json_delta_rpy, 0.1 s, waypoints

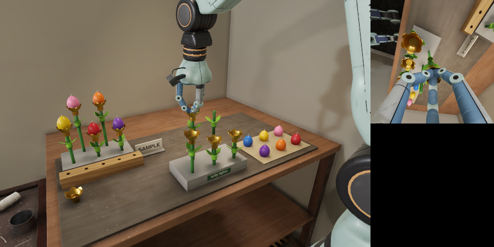R 405 -95 210, 9 -5 -99, 87 -49 10, 0, tips 0 -4 145, 5 5 146, -5 5 146. Base. Camera 31 407 452, 57 -71 -41, -79 -62 -2

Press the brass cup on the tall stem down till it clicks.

{"arm": {"position": {"x": -1.0, "y": -0.2, "z": -16.4}, "rotation": {"roll": 0.3, "pitch": 0.9, "yaw": 0.0}, "grip": 0.04, "thumb": {"thumb_x": 0.0, "thumb_y": 11.9, "thumb_z": -6.8}, "index": {"index_x": -15.5, "index_y": -10.8, "index_z": -11.4}, "middle": {"middle_x": 16.9, "middle_y": -11.2, "middle_z": -11.9}}, "base": {"forward": -0.4, "left": 0.1, "turn_left": 0.0}}
